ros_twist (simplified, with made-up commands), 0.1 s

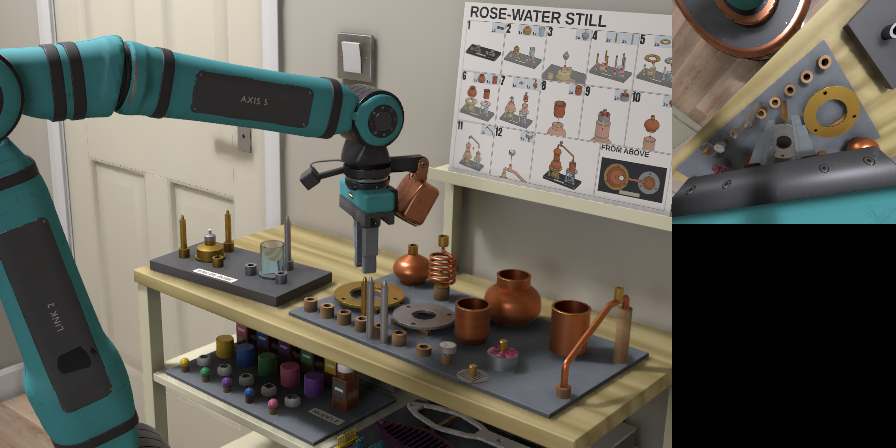R 432 -61 112, 0 0 -100, 31 95 0, 22. Camera -443 -1133 598, 58 76 -29, 80 -61 0

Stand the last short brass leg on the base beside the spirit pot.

twist: {linear: {x: 0.001, y: 0.006, z: -0.020}, angular: {x: 0.00, y: 0.00, z: 0.00}}
gripper: {position: 0.022}
